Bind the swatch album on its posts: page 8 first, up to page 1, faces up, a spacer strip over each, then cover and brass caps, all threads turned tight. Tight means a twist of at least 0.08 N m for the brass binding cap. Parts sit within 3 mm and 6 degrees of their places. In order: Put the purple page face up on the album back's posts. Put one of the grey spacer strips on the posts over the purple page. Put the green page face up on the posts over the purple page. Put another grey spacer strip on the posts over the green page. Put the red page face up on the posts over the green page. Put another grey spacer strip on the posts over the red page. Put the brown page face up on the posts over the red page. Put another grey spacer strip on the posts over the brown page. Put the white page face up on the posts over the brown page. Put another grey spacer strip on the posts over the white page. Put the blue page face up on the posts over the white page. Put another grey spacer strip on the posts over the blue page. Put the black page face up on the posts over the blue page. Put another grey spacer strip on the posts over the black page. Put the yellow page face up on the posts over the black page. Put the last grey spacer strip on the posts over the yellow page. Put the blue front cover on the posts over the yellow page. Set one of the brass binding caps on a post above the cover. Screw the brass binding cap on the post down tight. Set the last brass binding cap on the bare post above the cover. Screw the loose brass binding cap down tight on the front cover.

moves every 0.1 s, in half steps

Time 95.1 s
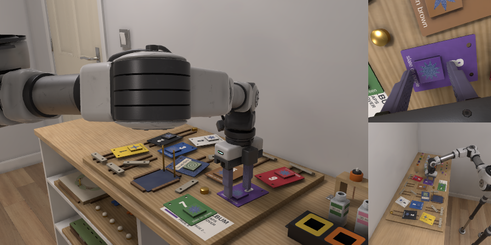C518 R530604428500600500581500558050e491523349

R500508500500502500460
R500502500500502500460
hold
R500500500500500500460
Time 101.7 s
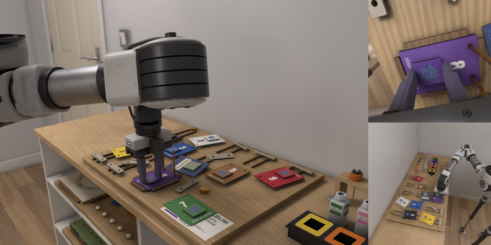C518 R476605447500600500577500564037e496520362

hold
hold
hold
hold
R500496500
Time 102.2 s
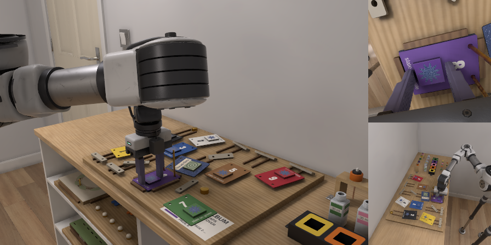C518 R476605447500600500577500564046e496520362

R500478500500502500500
R502454498500506500500
R514412496500524500500
R530384493500546500500
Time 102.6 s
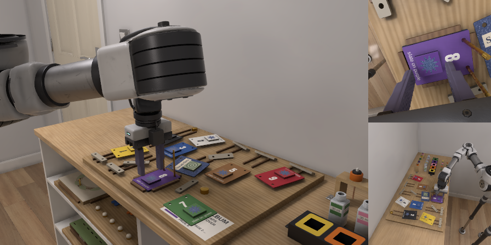C518 R477595446500600500581500559046e494515359

R546392487498576500500
R558426483498598500500e475474468
R566470481500610500500e486510474
R568510481500612500482
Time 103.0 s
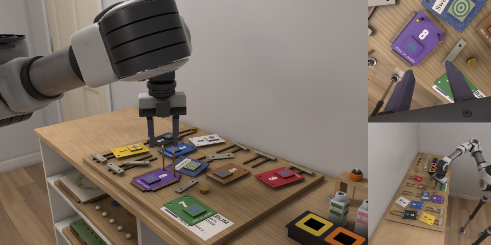C518 R488579443500600500600500501046e489508353

R562558481500606500500
R554590483500594498500
R538590489500566498500
R522564494500536500500
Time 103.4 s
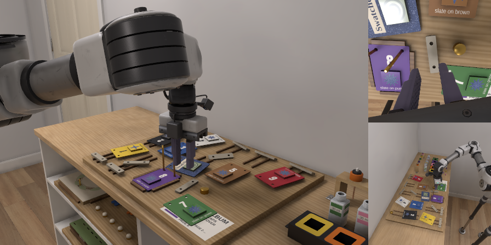C518 R499594440500600500581500441028e490513352

R508532498500514500500
hold
hold
hold
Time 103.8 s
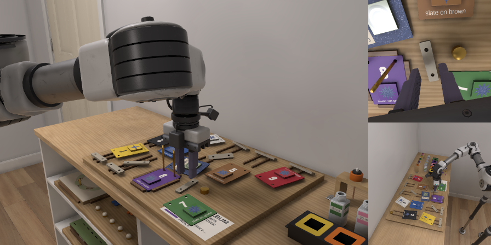C518 R500598440500600500577500436028e491515352

R502512502
R504524506500502500500
R506532506
R506532506
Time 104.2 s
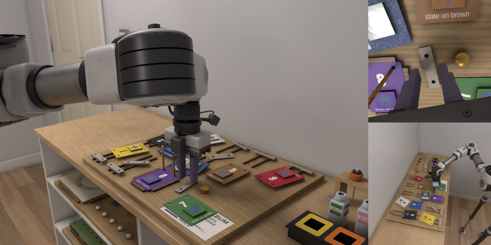C518 R501602441500600500576500435028e492517354

R502526504
R500520502500500500472
R500510500
hold
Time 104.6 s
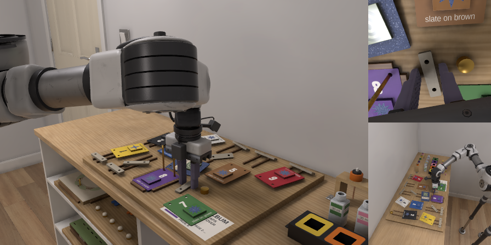C518 R501606441500600500576500435028e493519355

hold
hold
hold
R500496500
R498478502500494500500
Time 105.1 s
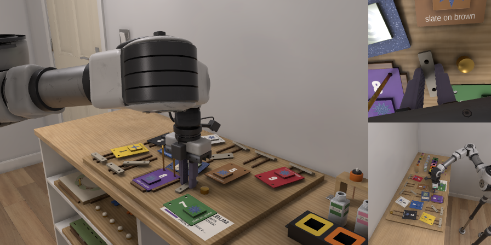C518 R501606441500600500576500435017e493519355

R496452506500482500500
R490412514500456498500
R482382522500432500500e490454504
R475386528500414500500
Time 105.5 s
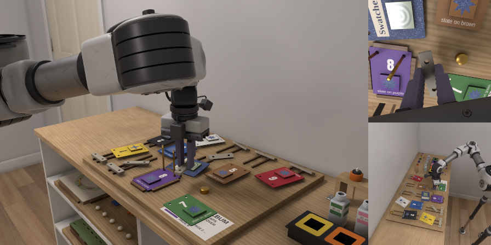C518 R499590444500600500591500458017e491511355

R473414530500406502500
R473458534500400500500
R473492534500400500500
R473518532500406500500
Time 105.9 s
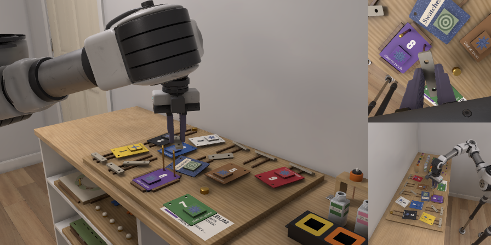C518 R493579450500600500597500524017e493511359

R478526526500418500500
R484524518500442500500
R492516510500468500500
R496508504500486500500
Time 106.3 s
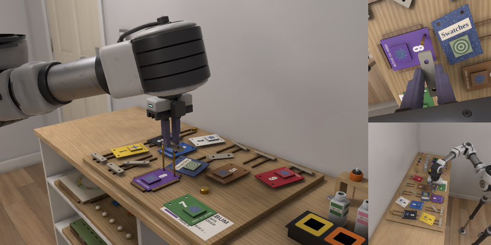C518 R490583454500600500578500563017e496515363

hold
hold
hold
R498500502
R496502506
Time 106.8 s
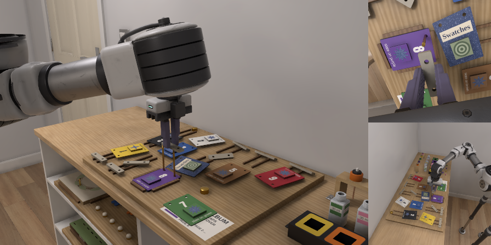C518 R489584454500600500577500564017e496515364

R494502508
R492502510
R492502510
R492502510
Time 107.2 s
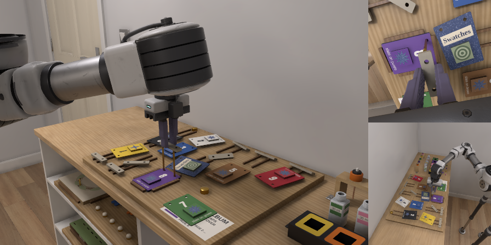C518 R488584456500600500577500564017e497515366

R494504508
R492504508
R494504508
R496506506
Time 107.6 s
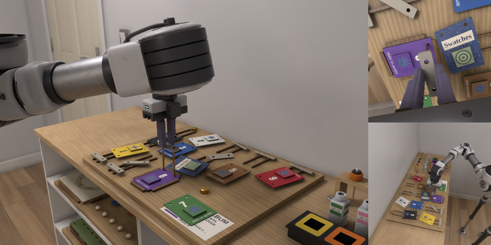C518 R486585458500600500577500564017e498516368

R498508502
R500510500
R500510500
R500512500
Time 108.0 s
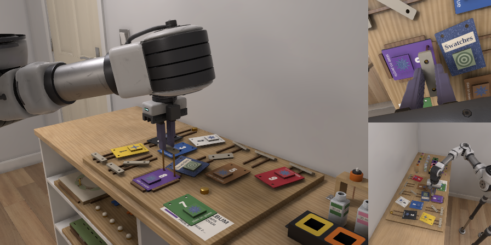C518 R486587458500600500577500564017e498516368

R500512500
R500510500
hold
hold
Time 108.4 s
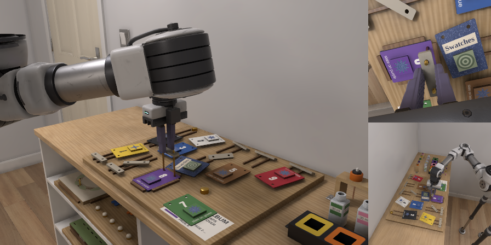C518 R486589458500600500577500564017e498517368

hold
R500508500
R500520500
R500540500
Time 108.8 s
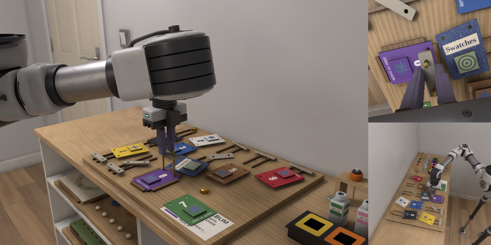C518 R486591458500600500577500564017e499518369

R500556500
R500562500
R500554500
R500538500
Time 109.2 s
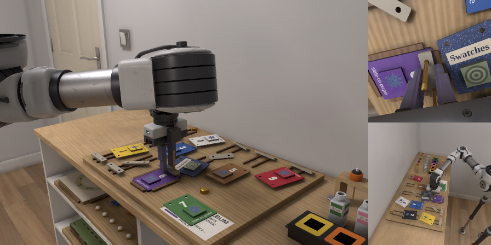C518 R486603458500600500577500564017e500524370

R500520500500500500510
R500508500500500500509
hold
hold
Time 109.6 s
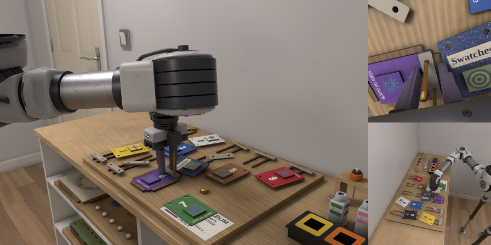C518 R486605458500600500577500564027e500525370

R500496500
R500478500
R500452498
R500410498e490464486
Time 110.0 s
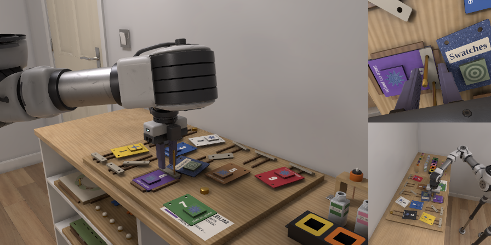C518 R486598458500600500577500564026e500523370

R502382494500494500524e484450480
R511394472500474500500
R521430444500448502500
R532478413500420502500
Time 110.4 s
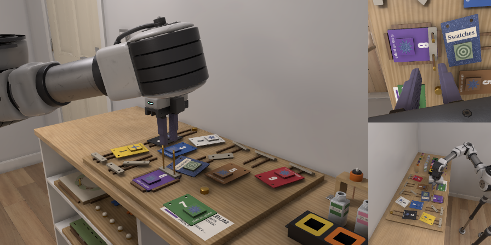C518 R489580450500600500559500581031e495515361

R540512391500400500500
R542540381500390500500
R542552381498390500500
R540558383498390500500
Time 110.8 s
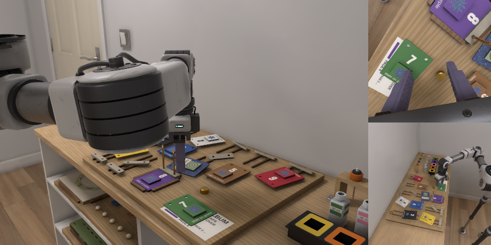C518 R497588427500600500489500599050e484525339

R540558387500392500500
R534546407500412500500
R523528438498442500500
R511512470498470498500
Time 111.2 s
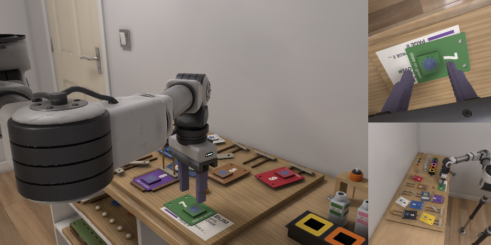C518 R503596410500600500440500580050e471531325

hold
hold
hold
R502514504
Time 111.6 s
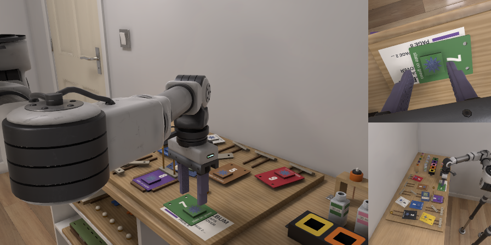C518 R503596409500600500438500579050e470531325

R504528508
R504538510
R504538508500502500500
R502532506
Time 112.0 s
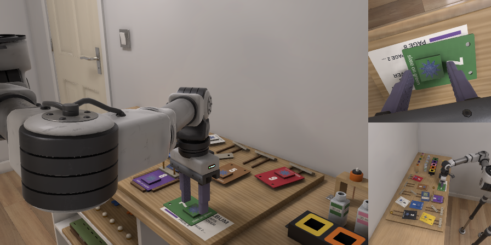C518 R504603411500600500439500579050e472534326

R502522502500502500460
R500512500500500500460
R500504500500500500460
R500500500500500500460
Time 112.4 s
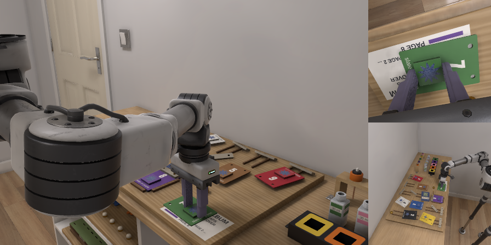C518 R504606411500600500439500579037e472536327

R500500500500500500490
R500500500500500500490
R500496500500500500490
R500478502
R496452506500506500500
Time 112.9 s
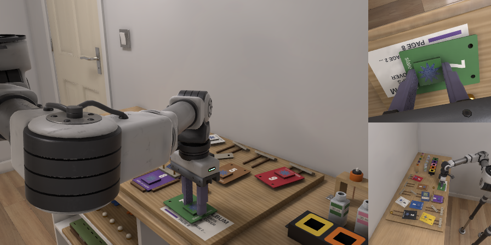C518 R504603411500600500439500580037e472535327

R484410520500526500500
R467382539500550500500
R451396561500576500500
R439428577500596500500
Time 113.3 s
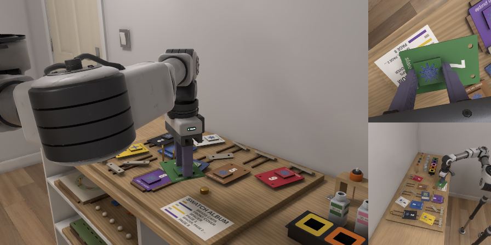C518 R497583420501600500475500597037e475524330

R430462585500606502500
R428484587500608502500
R430502585502608500500
R432514583502608500500
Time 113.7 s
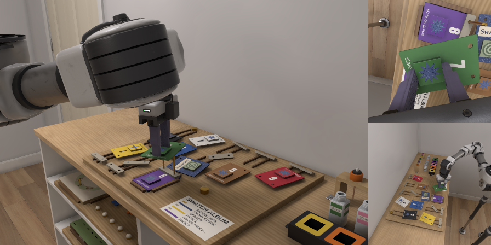C518 R483580438500600500547500588037e486514345

R443520571502592500500
R461522547500560500500
R480518524500532500500
R492510508
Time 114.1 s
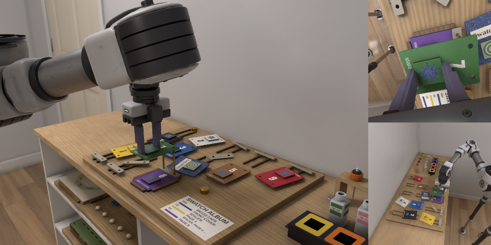C518 R476584447500600499577500564037e492510358

hold
hold
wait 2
R500502500
R500506500
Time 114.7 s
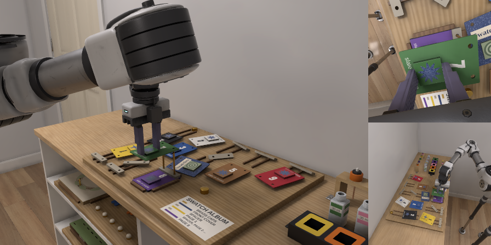C518 R476584447500600500577500564037e493510359

R500510500
R500512500
R500512500
R500512500
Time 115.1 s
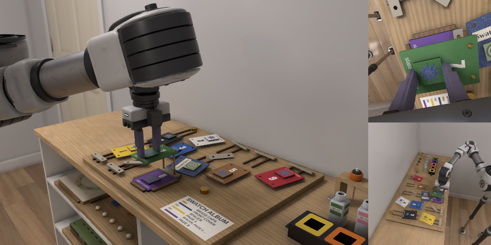C518 R476587447500600500577500564037e493511359

R500508500
R500504500
hold
hold
R500508500
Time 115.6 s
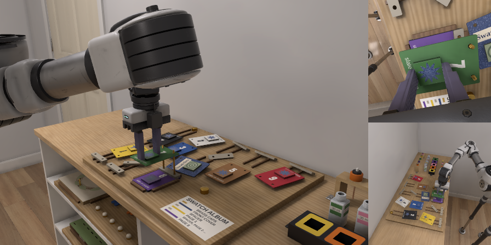C518 R476588447500600500577500564037e493511359

R500520500
R500538500
R500552500
R500556500
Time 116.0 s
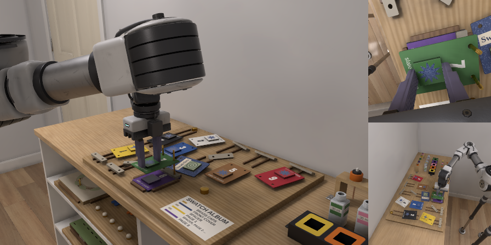C518 R476594446500600499577500564037e495515360

R500550502502500500500
R500534500
R500520500500500500510e504520502
R500508500500500500509e502512500
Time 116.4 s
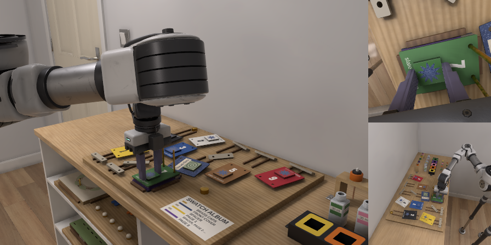C518 R476602447500600500577500564037e496519361

hold
hold
hold
hold
R500498500
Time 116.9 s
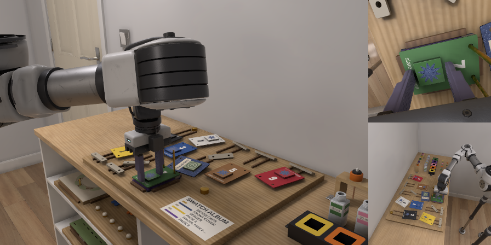C518 R476603447500600500577500564046e496520361

R498488500
R494476502
R480470514
R459472529
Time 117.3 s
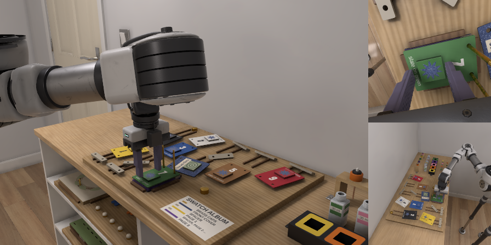C518 R474599448500600500577500564046e496518362

R431484547500498500500
R413498558
R407504562500498500500
R417504556500498500482
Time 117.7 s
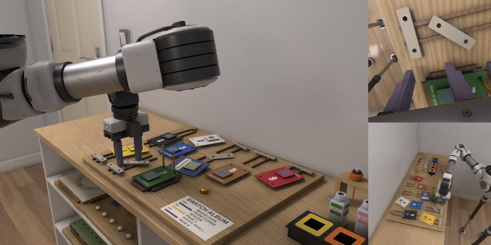C518 R458597458500600500576500565046e502517381

R441502539
R468502521
R488502508
hold
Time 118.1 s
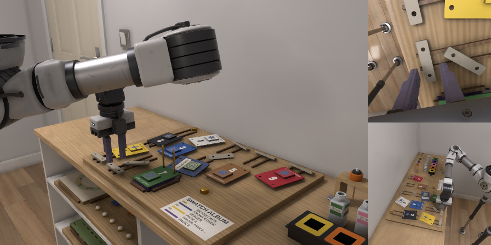C518 R450597464500600500576500565028e503518393

R500500500
hold
hold
R500500500
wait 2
R496510502
R492520504500502500500
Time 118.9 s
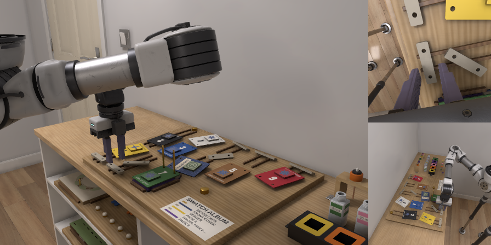C518 R449599464500600500576500565028e503518393

R490526506
R492526506500502500500
R494522504
R498516502500502500472
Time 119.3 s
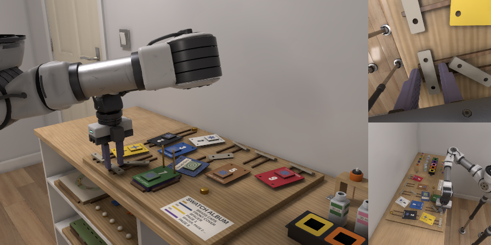C518 R448604465500600500577500564028e503521397

hold
R500502500
hold
hold
hold
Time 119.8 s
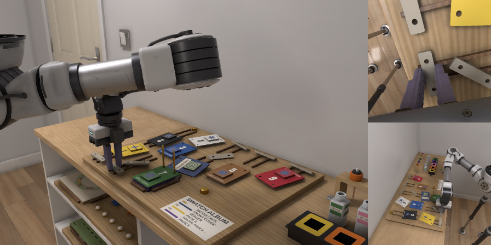C518 R448604465500600500577500564017e504521397

R500496500
R502478500
R508452498
R532412493
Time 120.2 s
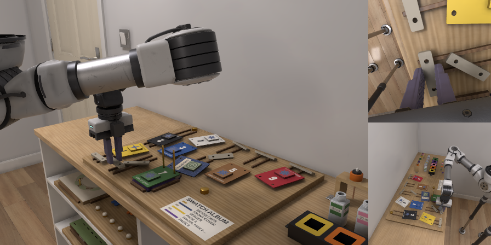C518 R449598465500600500577500564017e503519396

R562386487e484450420
R602400482e482470396
R630438476
R639482475
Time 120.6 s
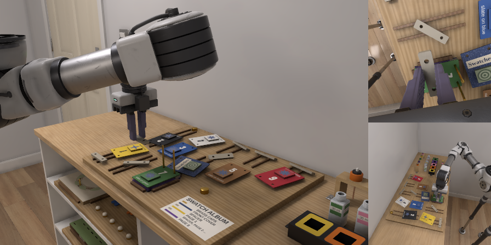C518 R470580461499600500577500564017e500512377

R626510476
R588522482
R552522489
R520514496
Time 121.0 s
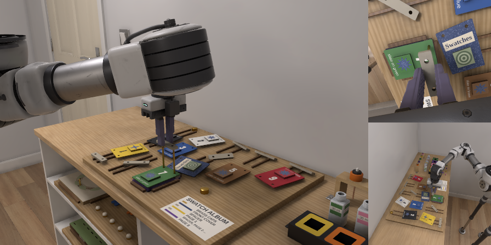C518 R486584458500600500577500564017e498516368

hold
R500502502
hold
hold
R500502500
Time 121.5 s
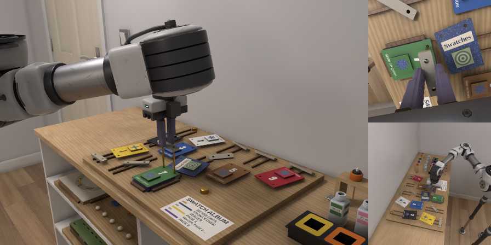C518 R486585458500600500577500564017e498516368

R500504500
R500508500
R498512500
R498514498
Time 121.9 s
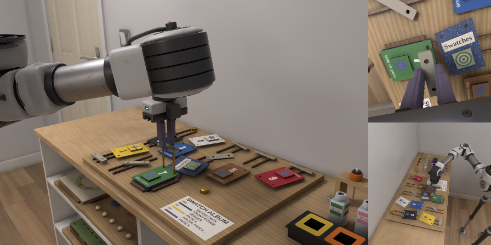C518 R486586458500600500577500564017e498517368

R500498500
R502490500
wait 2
R500500500
hold
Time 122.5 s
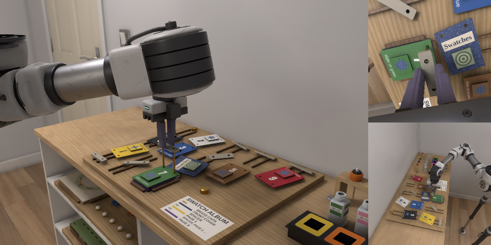C518 R486585458500600500577500564017e498517368

R498498500
R500492500
R500486498
R500478498
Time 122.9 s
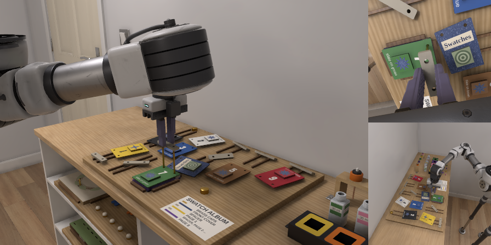C518 R486584458500600500577500564017e498516368

R496476498
R490484494
R486498488498498498500
R486512488
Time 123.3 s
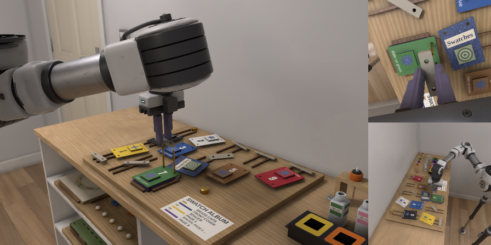C518 R484581456501600499576500564017e497514367

R490516492
R494512496
hold
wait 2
R502502502
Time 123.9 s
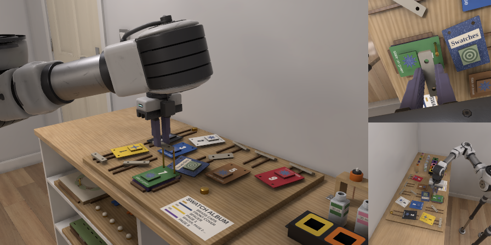C518 R483583455501600499576500565017e497515366

R506502504
R508504506
R510504508
R510504508
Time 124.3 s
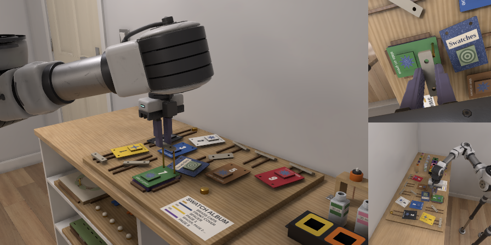C518 R485584456501600499576500564017e498515367

R510504508
R508504506
R506504504
R502506502
